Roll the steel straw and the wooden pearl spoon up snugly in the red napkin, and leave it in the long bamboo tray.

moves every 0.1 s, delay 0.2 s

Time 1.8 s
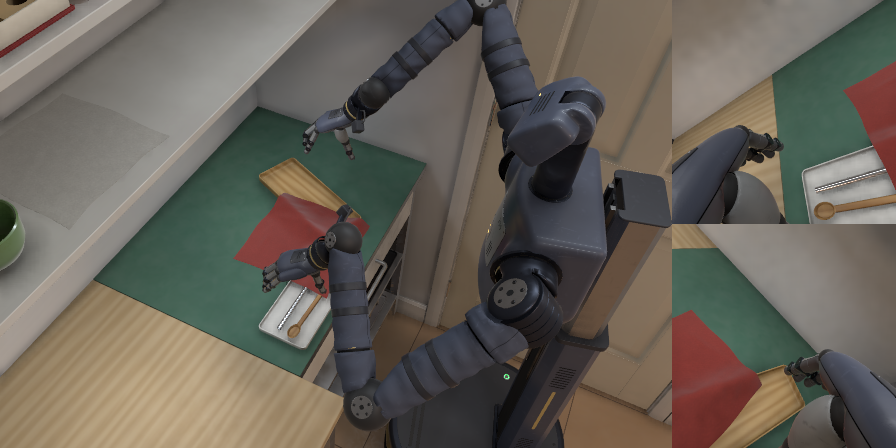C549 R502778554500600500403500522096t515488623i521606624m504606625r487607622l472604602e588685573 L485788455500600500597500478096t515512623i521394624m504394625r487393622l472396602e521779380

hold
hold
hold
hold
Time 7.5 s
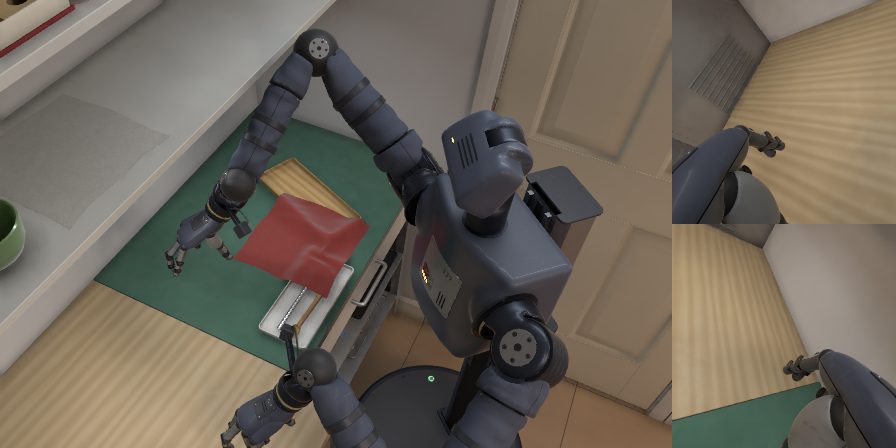C549 R433779463500600500406500466096t515488623i523606624m506606625r490540570l478538563e495686527 L471789372500600500594500534096t515512623i523394624m506394625r490460566l478461560e542779328

R497497513501502501500r500500498
R496496522501504502500r500500498l501500499
R496495529501506502500e512507522
R496495536501507502500e515511527
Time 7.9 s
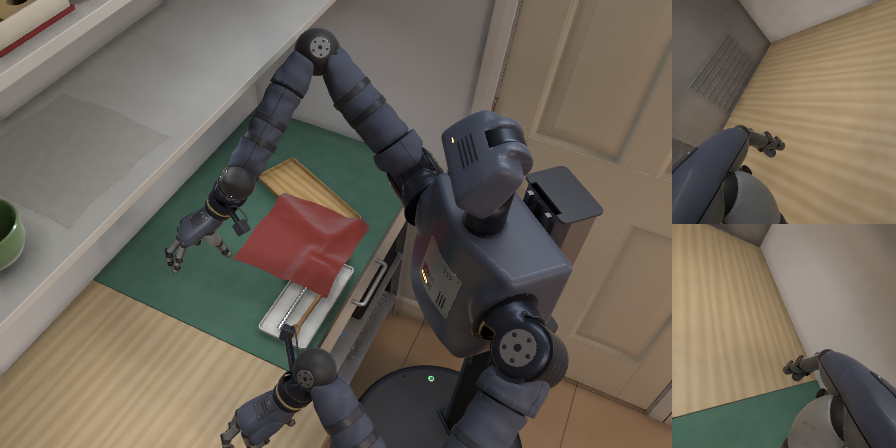C549 R431778467499600501405499468096t515488623i523606624m506606625r490540568l478539561e497686530 L471789372500600500594500534096t515512623i523394624m506394625r490460566l478461560e542779328

R497497541501507502500r500501499e518513530
R500500544501508502500e520517532
R503504544501508501500e521522533
R507509542501508500500e521528533
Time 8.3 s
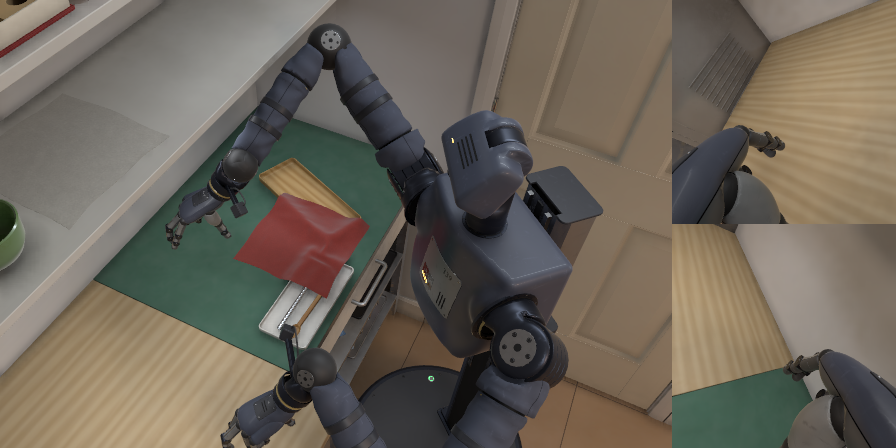C549 R430776484496600502402497479096t515488623i523606624m506606625r490540567l479539560e505692544 L471789372500600500594500534096t515512623i523394624m506394625r490460566l478461560e542779328

R510515537500507499500e520535532
R512520530499506498500e519541530
R514525520499504497500e515546525
R515529508498501496500e511551520
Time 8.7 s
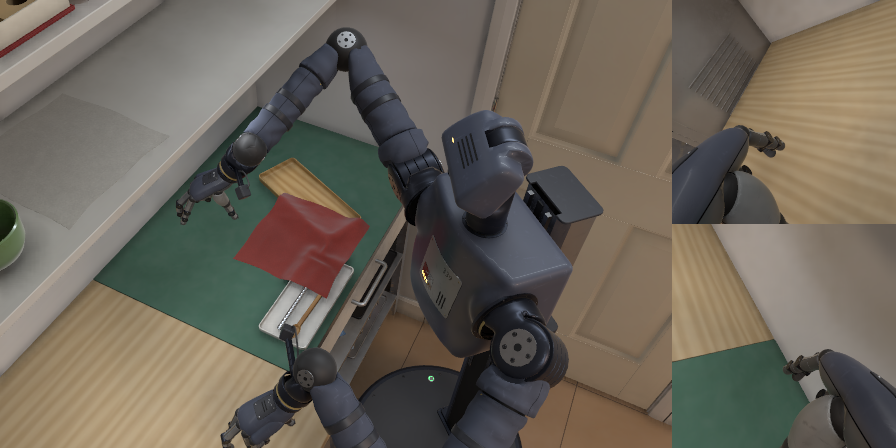C549 R433781501497600502401497490096t515488623i523606624m506606625r490540566l479539560e514708558 L471789372500600500594500534096t515512623i523394624m506394625r490460566l478461560e542779328

R514531495498499496500e506557515
R514530483497497495500e498560507
R514528471497494495500e494560500
R512525461497491497500e488556492
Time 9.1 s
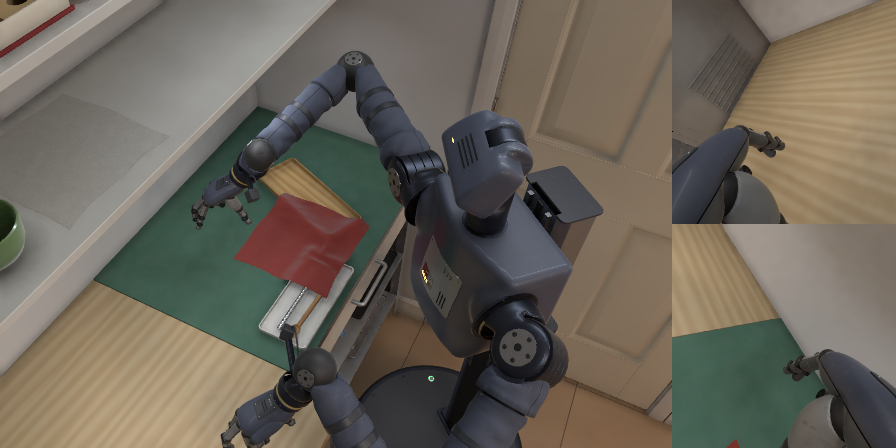C549 R440794503502600498400502491096t515488623i523606624m506606625r490540566l479539560e516732565 L471789372500600500594500534096t515512623i523394624m506394625r490460566l478461560e542779328

R511520453498489498500e483552486
R511513447499488499500e478546480
R511507445499487500500e476541475
R511502445499486501500e476535473
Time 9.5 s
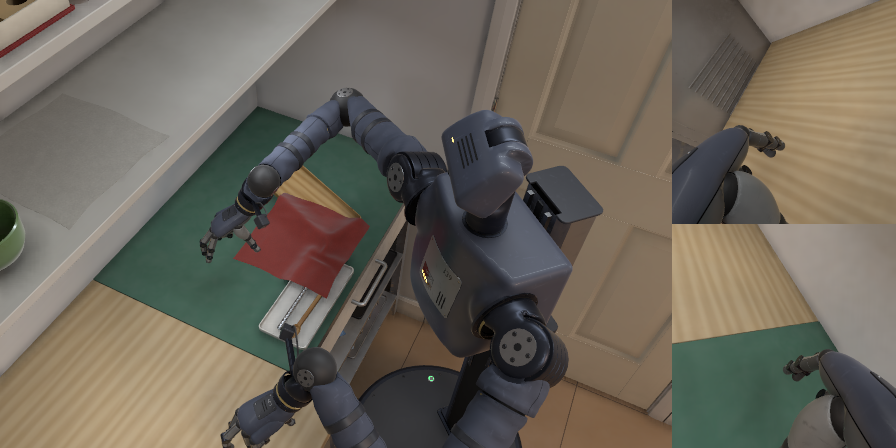C549 R445804485508600495403507476096t515488623i523606624m506606625r490540566l479539560e509755559 L471789372500600500594500534096t515512623i523394624m506394625r490460566l478461560e542779328

R511498447500485502500e475528471
R511495451501486503500e476521471
R511493456501487503500e478516472
R510492462501489504500e481512475
